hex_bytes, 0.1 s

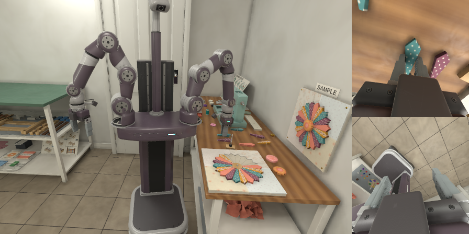R -473 448 855, 0 100 -1, -90 0 43, 94. L 336 556 1087, 0 100 0, 6 0 -100, 25. Base. Camera 576, 1 38 92, 100 -3 0

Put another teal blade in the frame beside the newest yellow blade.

8008008008008008000007F98007EF800800800CB1800800800
